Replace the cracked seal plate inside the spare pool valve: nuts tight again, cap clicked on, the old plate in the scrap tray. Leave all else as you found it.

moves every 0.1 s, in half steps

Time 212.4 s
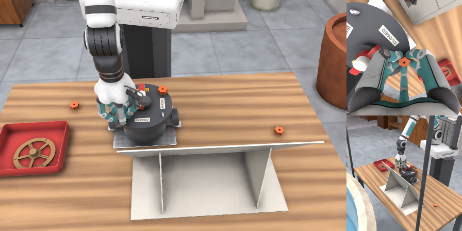C549 R464650379500600500400500508021t500482646i518494647m511515646r488515646l482494646e458508442

R501498503500606500500
R501498503500602500500t500515492i478506487m487483488r514484488l521503488
R501498503500586500500t500504498i493502497m496495497r504495497l507501497
R501496503500564500500t500499500i500501500m500501500r499500500l499500500
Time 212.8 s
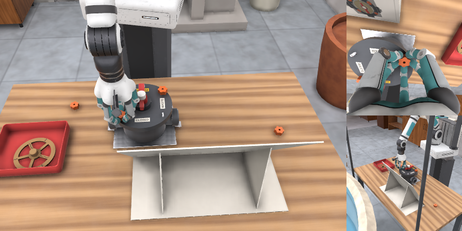C549 R464650379500600500431500572022t500481646i519494647m511515647r488515646l482494646e458508443

R499496502500536500500i500500499r499500500
R499494502500506500500t500499499i500500499m500500499r499500499
R499492502500474500500i500500499m500500499r500500499l500499499
R499492502498446499500t500497499i502499499m501502499r499502499l498498499
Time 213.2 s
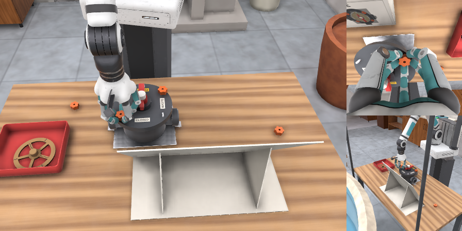C549 R464649379500600500436500577026t500479646i521494647m513517647r487517646l480494647e458507443

R498494503498420499500t500495501i505498500m503504500r497505500l494497500
R498496503500402500500t500495501i505498500m504505500r497505500
R499498502500394500500i503499500m503503500r498504500l496499501
R499500502500394500500m501501500r500501500
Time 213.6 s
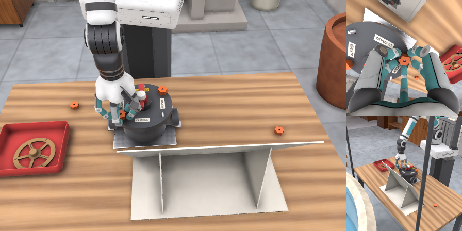C549 R464649379500600500402500521037t500474646i525492647m516522646r484521646l475492646e458507443

R498498503500394500500
R498498503500394500500
R499498502500394500500
R499498502500394500500
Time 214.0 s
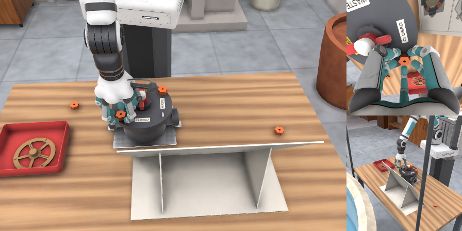C549 R464649379500600500416500446037t500474646i525492646m516522646r484521646l474492647e458507443

R499498502500394500500
R498498503500394500500
R496498502500394500500
R497498501500394500500
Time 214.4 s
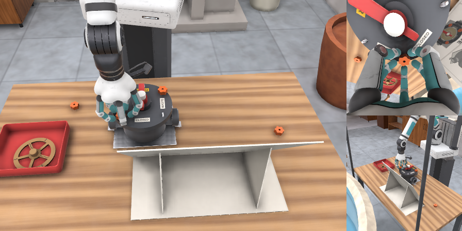C549 R464649379500600500478500402037t500474646i525492646m516522646r484521646l474492647e458507443

R499498502498394499500
R501498503500394500500
R498498503499394502500
R499500502500394500500
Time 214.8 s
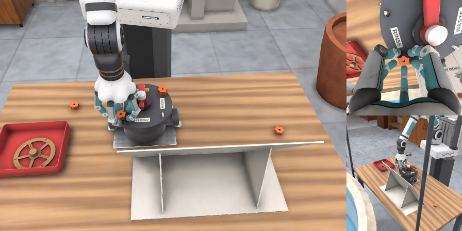C549 R464649379500600500553500415037t500474646i525492646m516522646r484521646l474492647e458507443

R499498502500394500500
R497498501500394500500
R498498503500394500500
R498498503500394500500
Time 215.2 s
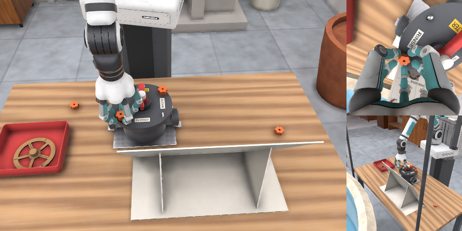C549 R464649379500600500597500477037t500474646i525492646m516522646r484521646l474492647e458507443

R499498502498394499500
R499498502498394499500
R499498502499394502500
R499500502499394502500
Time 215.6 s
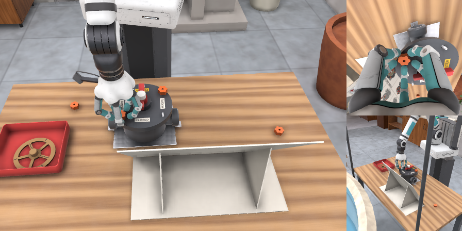C549 R464649379500600500585500552037t500474646i525492646m516522646r484521646l474492647e458507443

R499502502500394500500t500501500l502500499
R498504503500408500500t500504500i496501500m497497500r502497500l505501499
R498504503500428500500t500508500i493502500m495494500r504494500l508503500
R499502502500458500500t500505500i490503500m494491500r506492500l509503500
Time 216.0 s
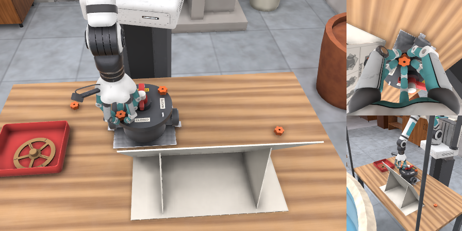C549 R464650379500600500535500594031t500478647i522493647m514519647r486519646l478493646e458508443

R497498501498484499500t500505500i495501500m497496500r503496500l504502500
Rt500499500i500500499m500500499r503496500l500500499
Rt500507497i490503495m494491495r505493496l510503495
R499500502500502500500t500513493i481506489m489483489r511486490l520506489
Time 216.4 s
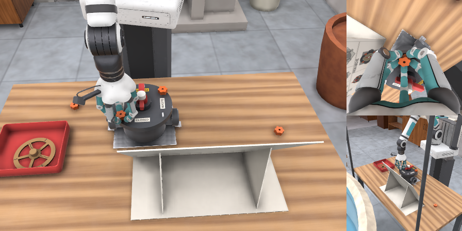C549 R464650379500600499528501596024t500480647i520494647m512517647r488515647l480494647e458508443

R499498502500520500500t500516491i478507487m487481487r513483487l523507487
R499498502500546500500
R499498502500572500500i479506488r512484488
R499498502500592500500t500514492
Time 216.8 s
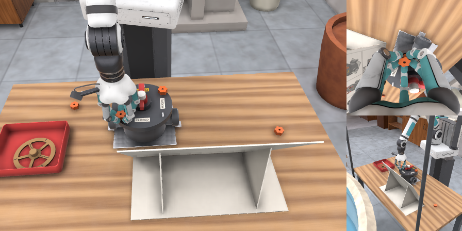C549 R464650379500600500555500583022t500481646i519495646m512515646r489514646l482495646e458508443

R499498502500604500500t500515492i477506487m486482487r513483487l522506487
R498498503501606498500t500517490i475507484m484480484r514481484l525506484
R498498503501606498500t500520488i471508481m482477481r516478481l528507481
R498498503500606500500r517478481l529507481
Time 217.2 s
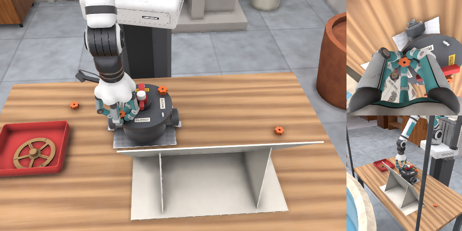C549 R464650379500600500598500521021t500481646i519495646m511515646r489514646l482495646e458508442

R498498503500606500500l529507480
R499496502500608500500i472507481
R499496502500608500500
R498498503500606500500
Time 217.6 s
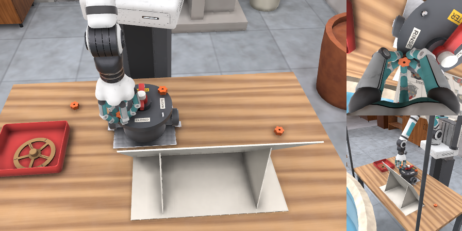C549 R464650379500600500584500446021t500481646i518495646m511515646r489514646l482495646e458508442

R500498504498606499500
R500498504498606499500
R501498503500606500500
R501498503501606498500
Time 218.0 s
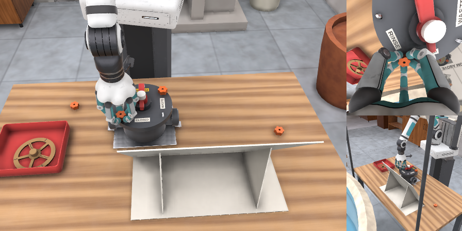C549 R464650379500600500522500402021t500481646i518495646m511515646r489514646l482495646e458508442

R501498503501606498500
R501498503500608500500i472506481r519479481l530506480
R501498503500608500500
R501498503498606499500
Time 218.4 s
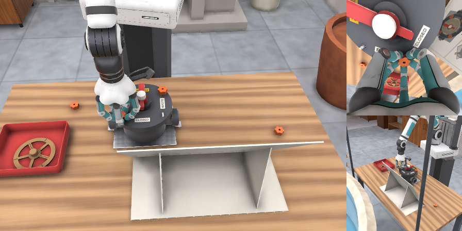C549 R464650379500600500447500415021t500481646i518495646m511515646r489514646l482495646e458508442

R501498503498606499500
R501498503500606500500
R501498503500606500500
R501498503500606500500
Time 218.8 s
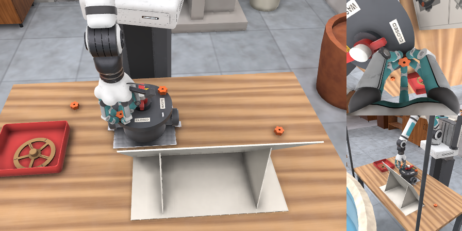C549 R464650379500600500405500468021t500481646i518495646m511515646r489514646l482495646e458508442

R501498503498606499500i471505481l530505480
R502498501498606499500
R502498501500606500500
R500498500500598500500t500511495i484503492m490488492r510489492l516503492
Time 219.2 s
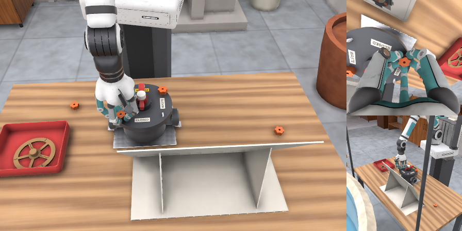C549 R464650379500600500415500552021t500481646i518495646m511515646r489514646l482494646e458508442

R500498500500580500500t500501500i500501500m499500500r500499500l500501500
R500496500500552500500t500499500i501500500m500501500r499500500l499500500
R499496502500524500500r500500499
R499494502498494499500t500499499i500500499m500500499r500500499l500499499
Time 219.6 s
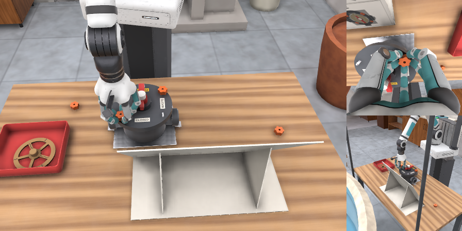C549 R464650379500600500443500582025t500480647i521495647m513517647r488516647l480495647e458508442

R499492502498466499500t500499499i500499499r500500499l500499499
R499492502500438500500t500495499i504498499m502503499r497503499l496498499
R499494502500412500500t500495500i505497499m503504499r496505499l495498500
R499496502500398500500t500496501i504497500m503504500r496506500
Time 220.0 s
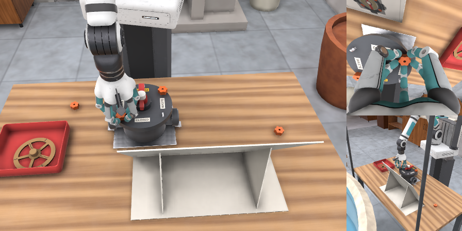C549 R464649379500600500414500551032t500476646i523493646m514519646r486518646l477493646e458507443

R498498503500394500500t500498501i502499501r498504501
R498498503500392500500r500501501
R498498503500392500500
R499498502500392500500
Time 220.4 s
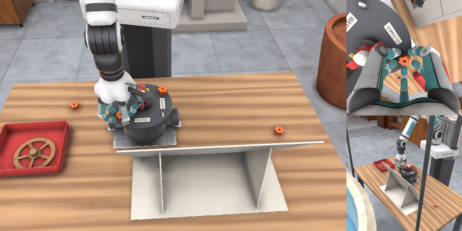C549 R464649379500600500403500476037t500474647i526492647m516522646r484522647l475492646e458507443

R499498502500392500500
R499498502500394500500
R497498501500394500500
R497498501500392500500
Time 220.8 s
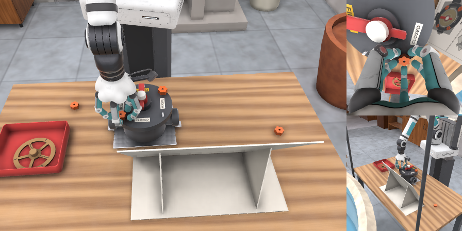C549 R464649379500600500449500414037t500474647i526492647m516522646r484521647l475492646e458507443

R498498503500392500500
R498498503500392500500
R499498502500394500500
R499498502500394500500
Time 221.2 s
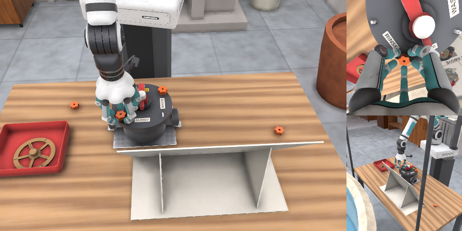C549 R464649379500600500525500403037t500474647i526492647m516522646r484521647l475492646e458507443

R499498502500392500500
R499498502500392500500
R499498502500392500500
R498498503500392500500
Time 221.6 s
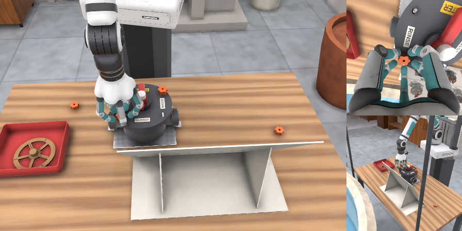C549 R464649379500600500587500450037t500474647i526492647m516522646r484521647l475492646e458507443

R498498503500394500500
R498498503500394500500
R499498502500392500500
R499498502500392500500
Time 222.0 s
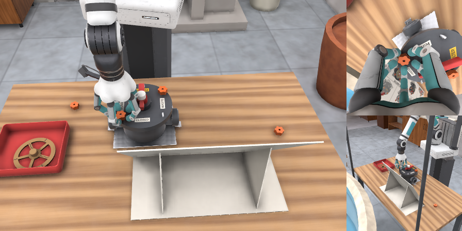C549 R464649379500600500596500526037t500474647i526492647m516522646r484521647l475492646e458507443

R499498502500392500500
R499500502498394499500
R498502503498402499500t500503500i497501500m499498500r502498500l502501500
R498504503500420500500t500506500i493502500m497495500r504495500l506502500
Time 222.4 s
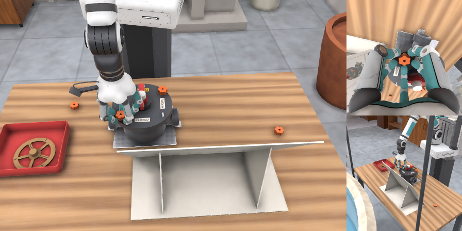C549 R464649379500600500551500586036t500474647i525492647m516521646r484521647l475492646e458507443

R499502502500444500500t500509500i491503500m495493500r506493500l509503500
R499500502500472500500t500505500i494502500r503496500l505501500
Rt500500499i499500499r503496500l505501500
Rt500507497i490502495m495493496r505493496l509503496
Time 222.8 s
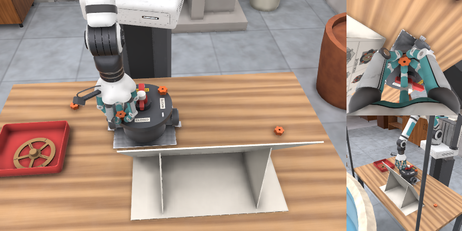C549 R464650379500600500527500596025t500479647i520494647m512517647r488516647l481493648e458508443

R499500502t500514493i481505489m490485490r511486490l518506490
Rt500517491i477507486m488482487r512484487l521508486
Rt500517490i476507485m487481486r512483486l522508485
R499498502500518500500t500520488i472508482m485477482r515479483l526509482
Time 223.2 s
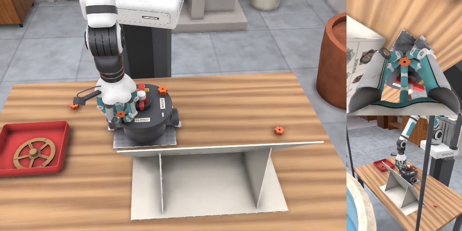C549 R464650379500600500529500596022t500481646i519495646m511516646r490515646l483494646e458508442

R498498503500542500500t500520488i471508481r515479483l526510482
R498498503498572499500
R498498503498594499500m485477482r515478483
R498498503500604500500t500522486i469509478m483474479r516476480l528510479
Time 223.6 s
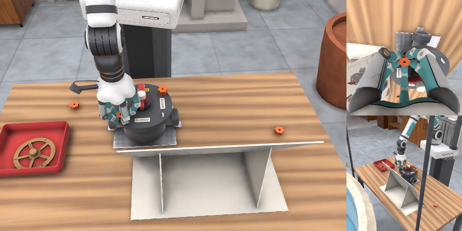C549 R464650379500600499576500565021t500481646i518495646m511516646r490515646l483494646e458508443

R498498503501608498500t500525483i466510474m481472475r518473476l532511474
R498496503501608498500t500528481i463511470m479469471r521471472l535513470
R498496503500608500500
R500496504500608500500m480468471
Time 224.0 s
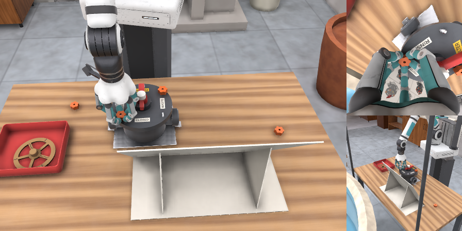C549 R464650379500600500600500492021t500482646i518495646m510516646r490515646l483494646e458508443

R500496504500608500500r520470472
R500496504500608500500
R501496503500608500500
R501496503498608499500
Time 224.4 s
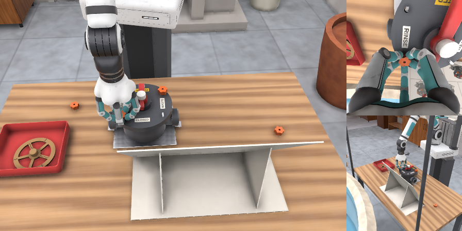C549 R464650379500600500564500423021t500482646i518495646m510516646r490515646l483494646e458508442

R501496503498608499500
R501496503501608498500
R501496503501608498500m481467470
R501496503500606500500
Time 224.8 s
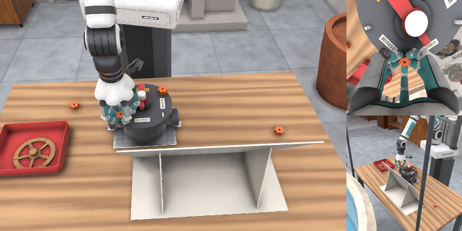C549 R464650379500600500490500400021t500482646i518495646m511516646r490515646l483494646e458508442

R501496503500592500500
R502496501498578499500
R502496501498572499500
R502496501500572500500
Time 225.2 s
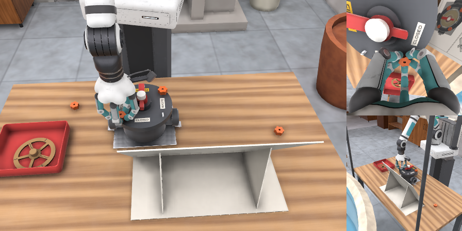C549 R464650379500600500437500422021t500482646i518495646m511516646r491515646l483495646e458508443

R502496501500572500500
R502496501500570500500
R502496501500570500500m481467470r518469472l534511471
R500496500500572500500
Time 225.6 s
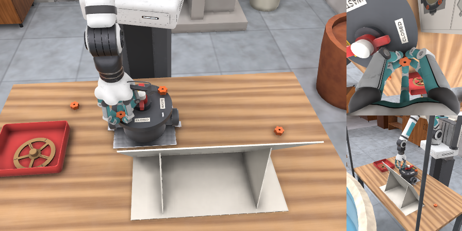C549 R464650379500600500407500464021t500482646i518493646m513515646r493516645l483497645e458508442

R501496498500572500500r516468472l534509472
R501496498500572500500
R501496498498572499500i464515470m478469470r514467473l534507473
R501496498498572499500
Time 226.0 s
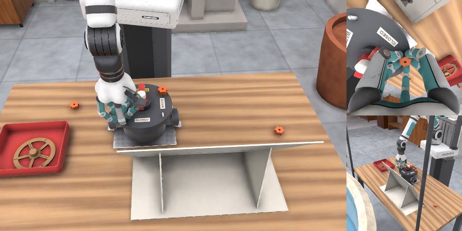C549 R464650380501600500401501515022t500482646i517491646m515513646r495517645l484499645e458508442

R499496497500572500500i464517470m476470470r512466473l534504473
R498494499502568501500i466519470m474472470r510464473l535500473
R500494500500550500500t501527481i469523471m473475472r507463473l536495473
R499494502499534502500t501527481i471526472m472478473r504462473l537492473
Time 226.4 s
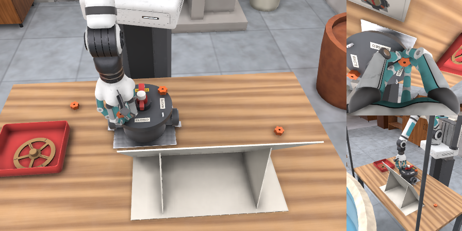C549 R464651379501600500416500554021t500482646i513487645m517508644r499518644l483503644e458508442

R499494502499526502500t501527481i472528472m471479473r503461473l537489473
R500494500500524500500t501527481i472529472m470480473r502461473l538488473
R499494502500526500500t501527481i472530471m469480473r501460473l538487472
R499494502500526500500t501527481i473531471r501459472l539485472
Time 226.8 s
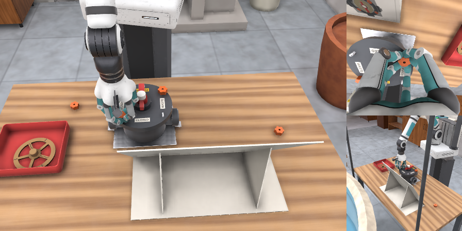C549 R464651379500600500427500568021t500482646i513487645m516509645r498518644l483502644e458508442

R499494502500526500500t501527481i473532471m469480473r500459472l539484471
R499498502500500500500t501527481i473533471m468481473r499458472l539483471
Rt502527481i474534470r499457471l540481470
Rt502527481i474534470m468481473r499457471l540480470
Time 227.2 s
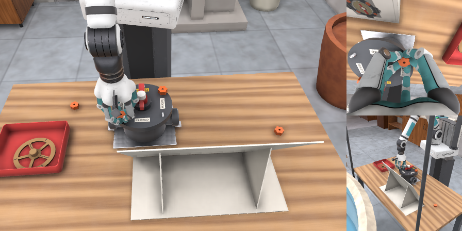C549 R464651379500600500427500569020t500482646i514488645m515510645r497518645l482501645e458508442

Rt502527481l541480470
R500498504500502500500t502527481m468481472l541479469
Rt502525483i473530471m471480474r503460472l540483471
Rt501512494i484515488m487489491r503478489l523495488
Rt500499500i499500500m500500501r501500500l500501500
Ri500501500m500501500r500501500l499500500
R499498502i501501500r499500500
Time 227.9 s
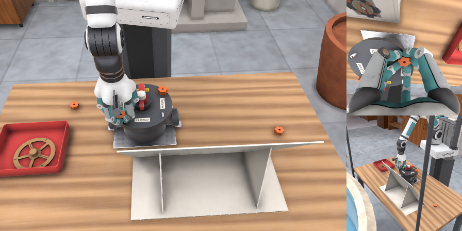C549 R464650379500600500428500569025t500480646i515486646m517511646r497520645l480502645e458508442

Rt500500499m498501499r498500500l500498500
Rt500499499i502501499m499502499r498500499l499498499
Rt500495500i506501500m500505500r494503500l495496500
Rt500494500i509502500m500508500r490502500l494494500
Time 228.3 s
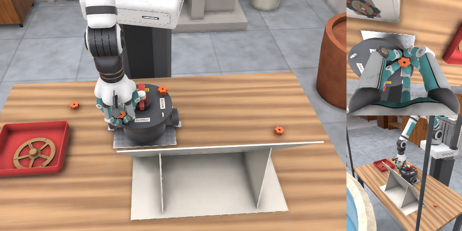C549 R464650379500600500428500569029t500477646i519487646m517515645r494522645l478499645e458508442

Rt500496501i508504501m499508501r489502501l496493501
Rm499505501r493500501l498494501
Ri502503501m499502501r497499501
Rl500498501
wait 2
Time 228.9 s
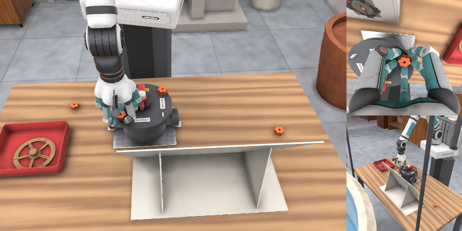C549 R464650379500600500428500569036t500474647i525492647m516521646r485522646l475492646e458508442

R498480503500482500500
R494464506500462500500t500498500i501500500m501502500r498501500l499499500
R482462515498448499500i502500500
R464472525500440500500
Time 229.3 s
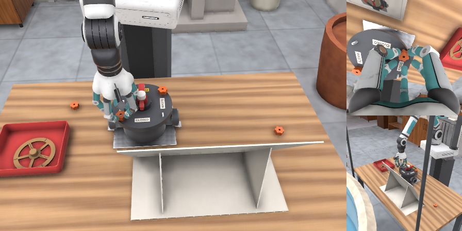C549 R463646380500600500417500555038t500473647i525492647m516521646r484522646l475492647e457505447

R448486536500428500500l499500500
R435498545500418500500
R431506549500414500500
R432510547500414500500
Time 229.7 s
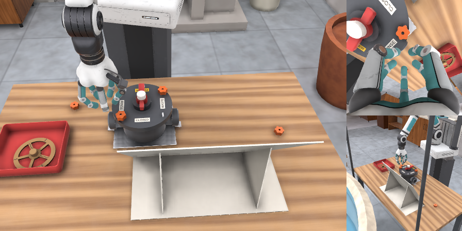C549 R450644389501600500400500496040t500472647i527492647m517523646r483522646l474491647e452502453

R434514547500414500500
R436518548499414502500
R437520546499416502500
R436522543501416503500
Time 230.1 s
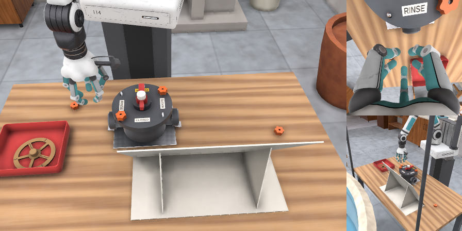C549 R437648398501600499422500438040t500472647i527492647m517523646r483522646l474491647e447501455

R438524544501416503500
R439528543500416500500
R442532542500416500500
R443538540499416502500
